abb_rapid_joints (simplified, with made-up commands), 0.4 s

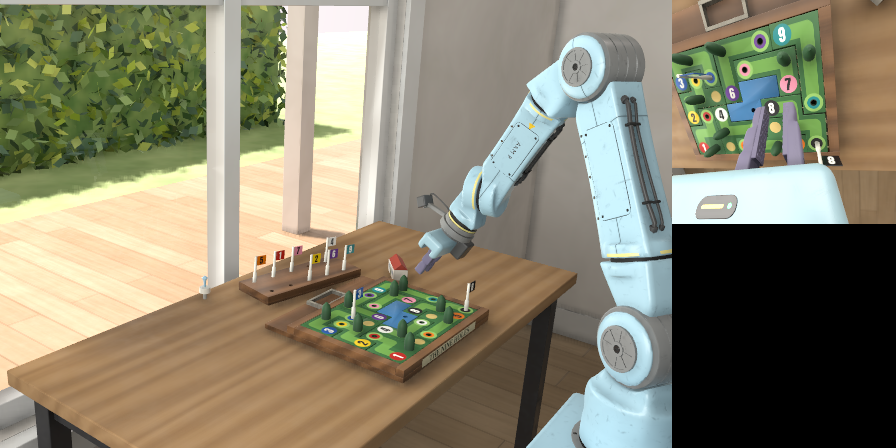R joints 30 21 5 125 59 21 89, 510 -153 888, 51 10 -86, 3 -99 -10, 18. Torso joints 423. Base. Camera -131 1047 1407, 56 -77 -31, -80 -60 5
MoveAbsJ [29.9,20.9,4.7,125.4,59.0,21.1,89.2], v10, fine, tool0;
g_MoveTo 17.5;
Set_torso [423.5];
Set_base [0.0,0.0,0.0];

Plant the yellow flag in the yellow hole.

MoveAbsJ [14.6,29.0,-3.1,111.7,56.1,17.2,107.4], v300, fine, tool0;
Set_base [-0.1,0.0,0.0];
